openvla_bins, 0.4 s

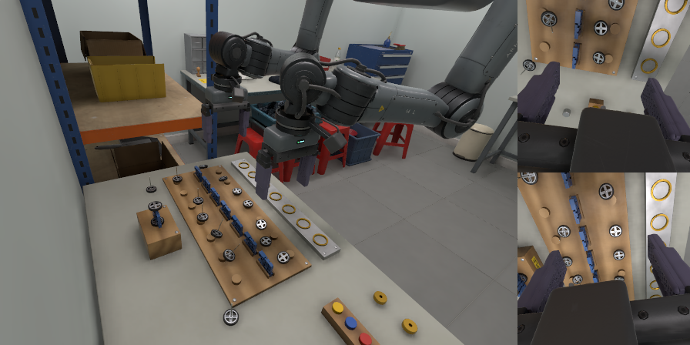R -89 -104 717, -9 84 53, 84 -22 49, 94. L 50 24 538, -9 84 53, 84 -22 49, 94. Base. Camera 481, 9 -84 -53

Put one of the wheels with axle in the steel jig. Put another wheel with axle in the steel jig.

126 154 145 128 128 128 255 125 154 145 128 128 128 255 128 128 128
